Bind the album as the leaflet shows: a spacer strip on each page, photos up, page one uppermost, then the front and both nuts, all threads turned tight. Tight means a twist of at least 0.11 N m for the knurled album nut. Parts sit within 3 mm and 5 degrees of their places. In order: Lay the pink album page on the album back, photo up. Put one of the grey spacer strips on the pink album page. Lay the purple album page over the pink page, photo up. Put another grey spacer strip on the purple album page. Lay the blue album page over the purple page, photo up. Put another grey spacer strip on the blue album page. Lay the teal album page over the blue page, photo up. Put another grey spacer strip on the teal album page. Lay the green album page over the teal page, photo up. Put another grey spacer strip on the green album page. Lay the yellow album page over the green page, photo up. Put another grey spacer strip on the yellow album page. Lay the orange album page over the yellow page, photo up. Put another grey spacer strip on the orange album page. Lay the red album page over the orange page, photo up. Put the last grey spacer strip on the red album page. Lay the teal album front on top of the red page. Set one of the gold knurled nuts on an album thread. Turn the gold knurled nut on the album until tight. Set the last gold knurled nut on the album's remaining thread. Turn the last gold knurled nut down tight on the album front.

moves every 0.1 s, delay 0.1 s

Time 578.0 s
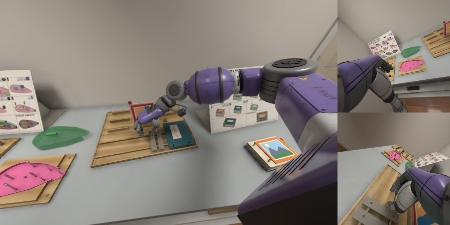C539 R476596334486599497404486476026t515526624i521567625m504568625r487568621e571531320 L393522223500600500549500413096t515512623i521394624m504394625r487393622e414513138 E471539

hold
R500506500
R500517499e495502502
R500521499e492502503
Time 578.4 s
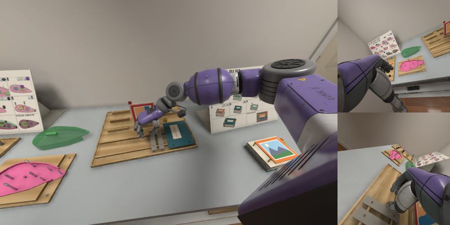C539 R476599334486599496404486476026t515526624i521567625m504568625r487568621e571532320 L393522223500600500549500413096t515512623i521394624m504394625r487393622e414513138 E471539

R499515500e494501502
R500509500
hold
hold
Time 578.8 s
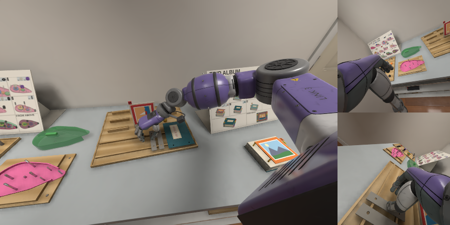C539 R475604334486599497404486476026t515527624i521567625m504568625r487568621e568532321 L393522223500600500549500413096t515512623i521394624m504394625r487393622e414513139 E471539

hold
Rt500499501
R499502500
R494502498
R490502497
R492501498t499500500
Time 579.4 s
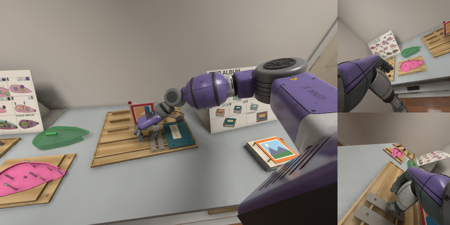C539 R474603333487599497404486476027t515525625i521567625m504568625r487568621e568532321 L393522223500600500549500413096t515512623i521394624m504394625r487393622e414513139 E471539

R497499499500500500500
R501494500500500499500t499501500
R504488500501500498500t500501500
R507488500501500496500
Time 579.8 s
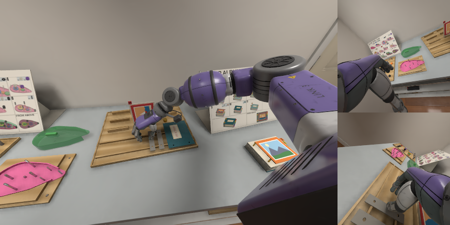C539 R473602333488599497404488476027t514526625i521567625m504568625r487568621e566530321 L393522223500600500549500413096t515512623i521394624m504394625r487393622e414513138 E471539

R510491500502500493500
R510495500501500493500
R507496500501500495500
hold
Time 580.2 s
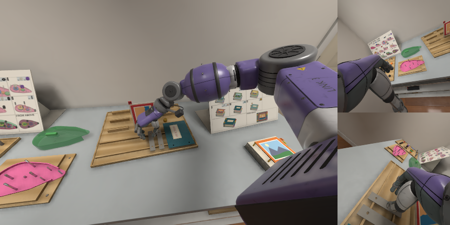C539 R477598333496600499403496476027t515526625i521567625m504568625r487568621e567525321 L393522223500600500549500413096t515512623i521394624m504394625r487393622e414513138 E471539

R501499500
hold
hold
R502510501500499500500
R504520502
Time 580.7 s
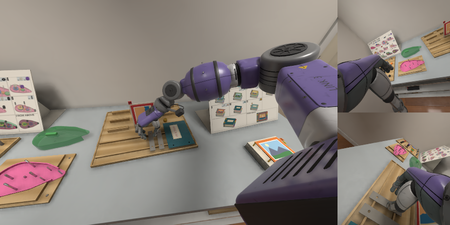C539 R478598333497600499403497476027t515526625i521567625m504568625r487568621e567524321 L393522223500600500549500413096t515512623i521394624m504394625r487393622e414513138 E471539

R503520502
R501515501
R498510499
R497506499t500504500i500497500m500497500r500497500
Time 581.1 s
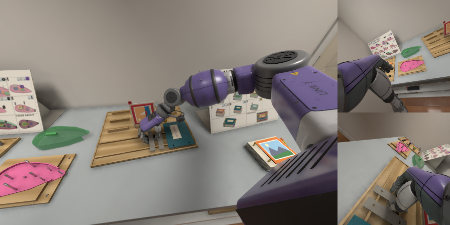C539 R479606333498600499403497475027t515526625i521567625m504568625r487568621e566528321 L393522223500600500549500413096t515512623i521394624m504394625r487393622e414513138 E471539

Rt500506500i500495500m500495500r500495500
Rt500506500i500495500m500495500r500495500
Ri500494500m500495500r500495500
Rt501504498i500498499m500499499r500494500
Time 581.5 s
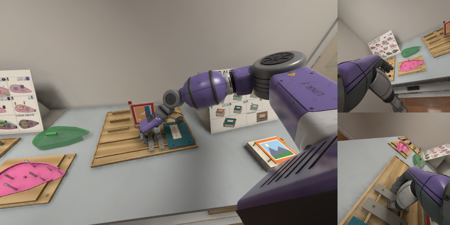C539 R478607333498600499403497475019t515529625i521564626m504564626r487563622e565529322 L393522223500600500549500413096t515512623i521394624m504394625r487393622e414513138 E471539

Rt501509497i499496498m500499499
Rt501511497r500499500
Rt500510498r500499500
Rt499508498i500495499
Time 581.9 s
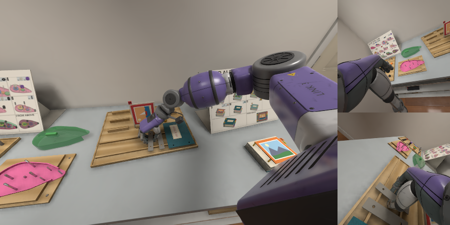C539 R478607333498600499403497475018t516530624i521564625m504563625r487561622e565529322 L393522223500600500549500413096t515512623i521394624m504394625r487393622e414513138 E471539

Rm500498499
Rr501498499
R500498500
R500487500
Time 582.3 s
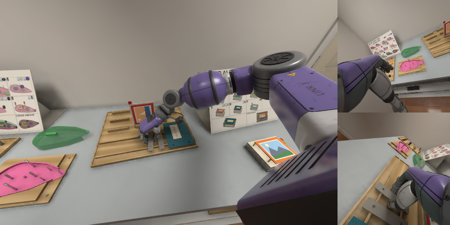C539 R478607333498600499403497475018t515530625i521564625m504563625r487560622e565529321 L393522223500600500549500413096t515512623i521394624m504394625r487393622e414513138 E471539

R503475500
R518469498
R537471494
R553480491
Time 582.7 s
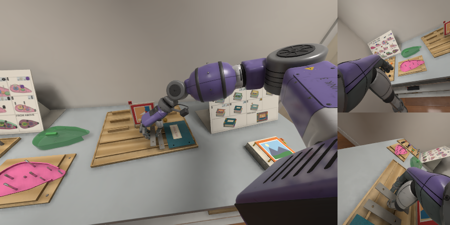C539 R484596333497600500403497475018t515530625i521564625m504563625r488560622e571524320 L393523223500600500549500413096t515512623i521394624m504394625r487393622e415513138 E471539

R563490489
R568495489
R568496488
R567496488
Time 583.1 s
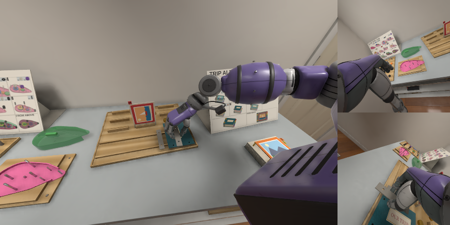C539 R511592328497600500403497476018t515530625i521564625m504563625r488560622e595526306 L393522223500600500549500413096t515512623i521394624m504394625r487393622e414513138 E471539

R567496488
R569496488499500500500
R567495489e525528447
R568495489e517523452
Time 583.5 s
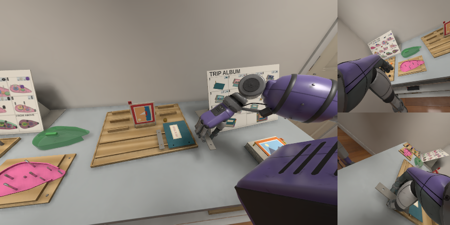C539 R540590323496600500403496476018t515530625i521564625m504563625r488560622e613539282 L393522223500600500549500413096t515512623i521394624m504394625r487393622e414513138 E471539

R569496489e512519456
R568496489t498508498m500499500e508514461
R568496489
R564502490
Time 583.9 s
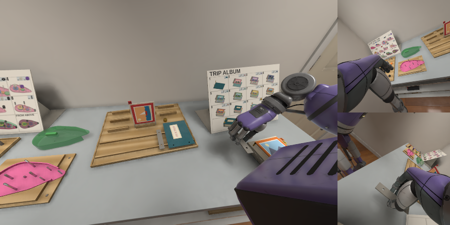C539 R569587318496600500403496476018t515530625i521564625m504563625r488561622e619548262 L393522223500600500549500413096t515512623i521394624m504394625r487393622e414513139 E471539

R557508490
R536516494
R516521498
R505515500
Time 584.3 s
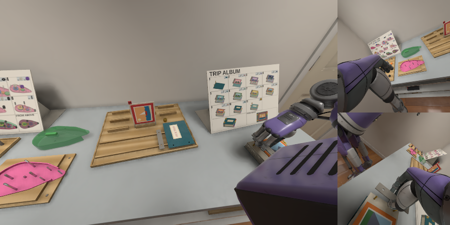C539 R589592315496600499403496476018t514530625i521564625m504563625r488561622e620551253 L393522223500600500549500413096t515512623i521394624m504394625r487393622e414513139 E471539

hold
hold
hold
R500501500500499500500
R501503500501497500500
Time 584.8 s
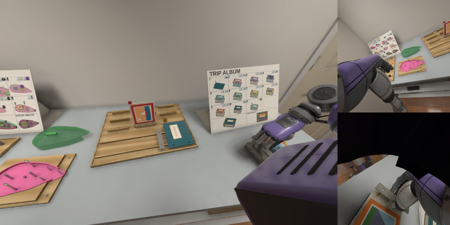C539 R589595315497600499403496476018t514530625i521564625m504563625r488561622e620552253 L393522223500600500549500413096t515512623i521394624m504394625r487393622e414513138 E471539

R501505500502495500500
R501505500502495500500e501496500
R501504500e501496500
R500503500
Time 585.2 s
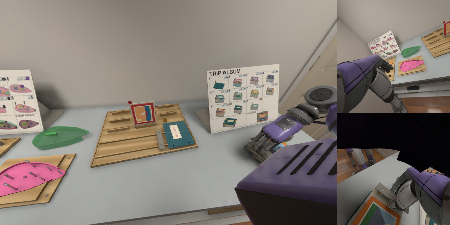C539 R590596315497600501405497470018t514530625i521564625m504563625r488561622e620551253 L393522223500600500549500413096t515512623i521394624m504394625r487393622e414513138 E471539

R500504500
R500504500
R500504500
R500504500
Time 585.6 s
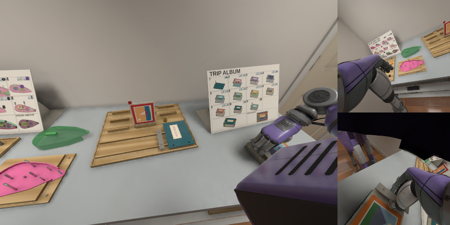C539 R590598315497600501405497469018t514530625i521564625m504563625r488561622e620551253 L393522223500600500549500413096t515512623i521394624m504394625r487393622e414513138 E471539

hold
hold
hold
Rt500504499i500498499m500499500r500499499
Rt500501500i500499500m500499500r500499500
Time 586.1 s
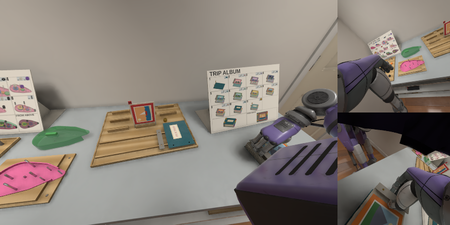C539 R590599315497600501405497469018t514530625i521564625m504563625r488561622e620551253 L393522223500600500549500413096t515512623i521394624m504394625r487393622e414513138 E471539

Rt500499500i500501500m500501500r500501500
Rt500499500i500502500m500502500r500502500
Rt500498500i500503500m500503500r500503500
Rt500497500i500503500m500503500r500503500
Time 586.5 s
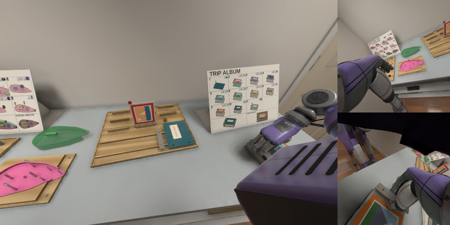C539 R590599315497600501405497469022t515528625i521565625m504565625r488563622e620551253 L393522223500600500549500413096t515512623i521394624m504394625r487393622e414513138 E471539

Rt500496500m500503500r500506500
Rt500498500
hold
hold
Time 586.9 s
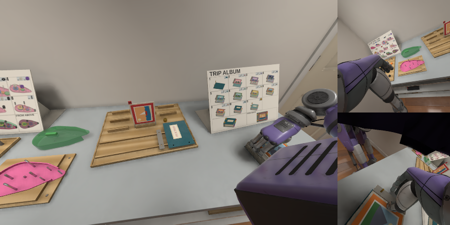C539 R590599315497600501405497469028t514525625i521568625m504568626r488569622e620551253 L393522223500600500549500413096t515512623i521394624m504394625r487393622e414513138 E471539

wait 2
R500487500t501501500i500499500m500499500r500499500
R498474501
R484468505500506500500
R469468511500513500500
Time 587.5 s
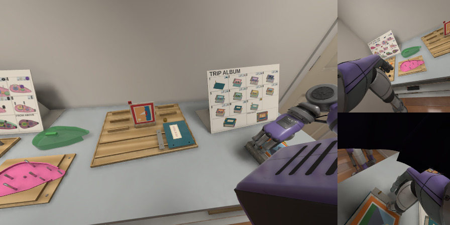C539 R589594315496600501405497469027t515526625i521567625m504567626r488568622e620551254 L393522223500600500549500413096t515512623i521394624m504394625r487393622e414513138 E471539

R454474517500518500500
R445481520499521500500e500492515
R442483521499523501500e500489517
R441483521500524501500
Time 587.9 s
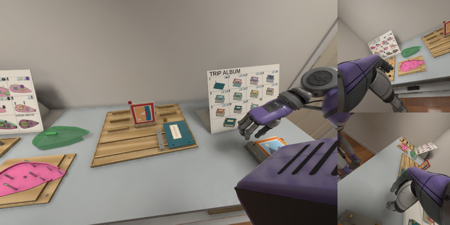C539 R571582321498600502400498493026t515526625i521567625m504567626r488568622e620549258 L393522223500600500549500413096t515512623i521394624m504394625r487393622e414513139 E471539

R441484521501524501500
R441484521501524501500
R441484522500524501500
R441484522500523501500
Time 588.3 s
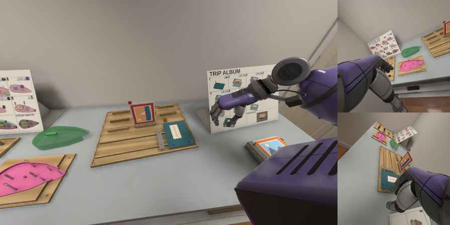C539 R546575330499600502404498529026t515526625i521567625m504567626r488568622e618542271 L393522223500600500549500413096t515512623i521394624m504394625r487393622e414513139 E471539

R441484521501523501500
R440483521501524501500
R441484521501524501500
R441484522501523501500e450468550
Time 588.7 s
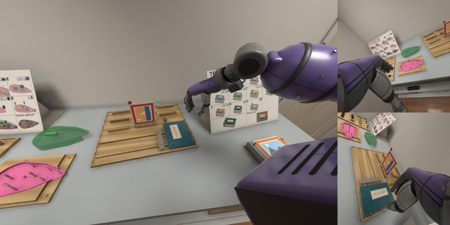C539 R520568339499600502420498560026t515526625i521567625m504567626r488568622e607530292 L393522223500600500549500413096t515512623i521394624m504394625r487393622e414513138 E471539

R440483522501523501500e443469546
R441484522500524501500e436471540
R440483522500524500500e429472534
R442486522501523500500
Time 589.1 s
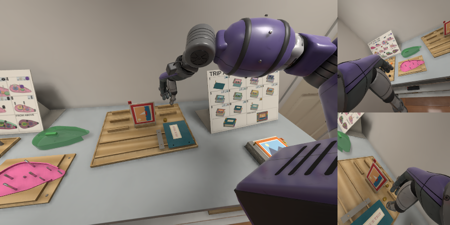C539 R495560349499600502446498584026t515526625i521567625m504567626r488568622e583516312 L393522223499600500549500413096t515512623i521394624m504394625r487393622e414513138 E471539

R447493520501521500500
R456502516501518500500
R475512510501511500500
R490518505501505500500
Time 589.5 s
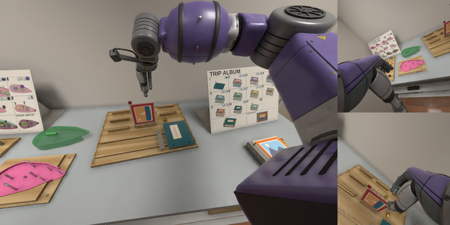C539 R472557356499600501474498597026t515526625i521567625m504567626r488568622e555508320 L393522223500600500549500413096t515512623i521394624m504394625r487393622e414513139 E471539

R498513502
hold
hold
hold
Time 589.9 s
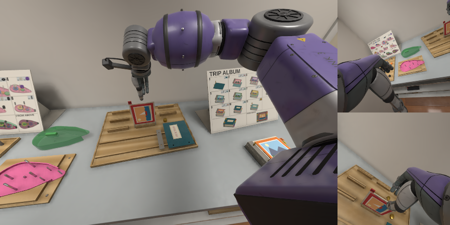C539 R469562358499600502478498598026t515526625i521567625m504567626r488568622e550510321 L393522223500600500549500413096t515512623i521394624m504394625r487393622e414513138 E471539

R501511501
R501521501
R501527501
R500527500e500516504
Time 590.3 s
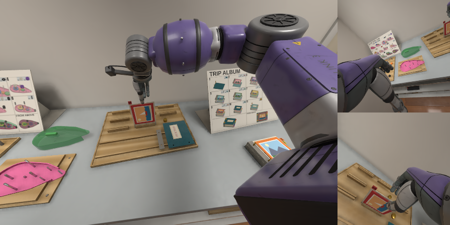C539 R470568358499600502478498598026t515526625i521567625m504567626r488568622e551512321 L393522223500600500549500413096t515512623i521394624m504394625r487393622e414513138 E471539

R500525500e499513503
R500519500t500504500i500497500m500497500r500497500e497508502
R500510500t500506500i500495500m500494500r500494500e499504501
R500503500t500506500i500495500e499503501
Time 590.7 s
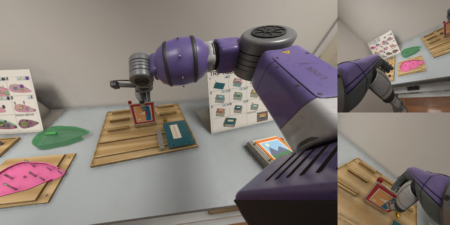C539 R470577358500600502478498598023t515528625i521565626m504565626r488566622e550516323 L393522223500600500549500413096t515512623i521394624m504394625r487393622e414513139 E471539

Rt500506500i500494500m500494500r500494500
Rt500506500i500494500m500494500r500494500
Rt500506500i500494500m500494500r500494500
Rt500506500i500494500m500494500r500494500
